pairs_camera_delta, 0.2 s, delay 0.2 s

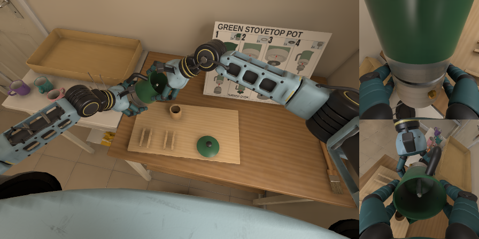R -78 -114 586, -71 22 67, -20 -97 11, 73, tips 20 -44 131, 19 45 131, -19 46 131, -19 -44 131. L -164 -83 666, 43 -15 89, 34 94 0, 86, tips 19 50 131, 19 -52 131, -19 -54 131, -19 53 132. Base. Head 8 62. Camera 673, 0 -47 -88

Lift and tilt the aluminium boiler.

R: position x=-1 y=+1 z=+0 rotation rx=-24.3 ry=+8.3 rz=+23.7 grip=-15 thumb thumb_x=-1 thumb_y=+32 thumb_z=-6 index index_x=+0 index_y=-50 index_z=-14 middle middle_x=+0 middle_y=-50 middle_z=-14 ring ring_x=+0 ring_y=+49 ring_z=-15 | L: position x=+1 y=+0 z=-2 rotation rx=+0.3 ry=+0.2 rz=+0.2 grip=-15 thumb thumb_x=+0 thumb_y=-32 thumb_z=-3 index index_x=+0 index_y=+53 index_z=-10 middle middle_x=+0 middle_y=+54 middle_z=-8 ring ring_x=+0 ring_y=-53 ring_z=-9 | base forward=+0 left=+0 turn_left=+0.0
